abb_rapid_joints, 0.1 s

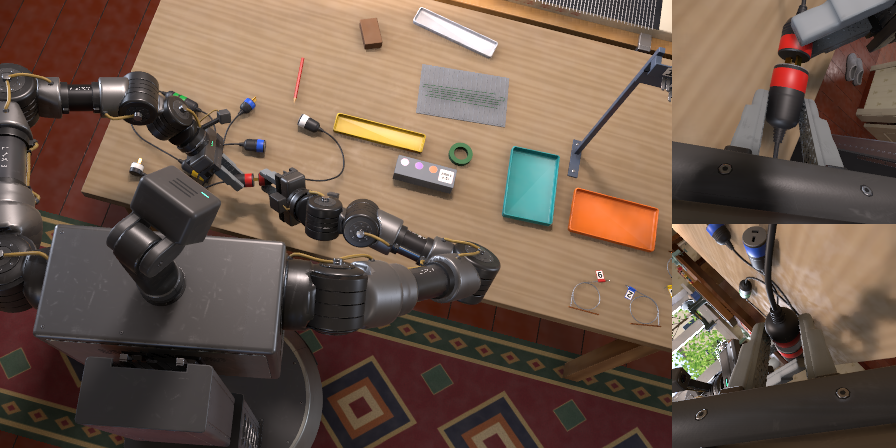R joints 26 50 -64 138 -16 -47 -10, 406 -104 86, 57 62 -54, -61 -13 -78, 27. L joints 78 21 -101 103 -40 13 -83, 406 -38 80, -30 -66 -69, -88 -9 47, 29. Torso joints 712. Base. Camera -220 -224 1571, 34 -2 -94, 7 -100 5
T_ROB_R: MoveAbsJ [26.4,49.6,-63.5,137.8,-16.2,-46.8,-10.3], vmax, fine, tool0;
T_ROB_R: g_MoveTo 27.1;
T_ROB_L: MoveAbsJ [78.1,21.2,-100.9,103.0,-39.5,12.6,-83.2], vmax, fine, tool0;
T_ROB_L: g_MoveTo 28.8;
Set_torso [712.1];
Set_base [0.0,0.0,0.0];

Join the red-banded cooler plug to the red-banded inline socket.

T_ROB_R: MoveAbsJ [26.5,48.4,-63.7,137.5,-16.3,-47.3,-10.5], vmax, fine, tool0;
T_ROB_R: g_MoveTo 0.0;
T_ROB_L: MoveAbsJ [77.6,20.7,-100.5,102.7,-38.9,12.1,-83.0], vmax, fine, tool0;
T_ROB_L: g_MoveTo 0.1;
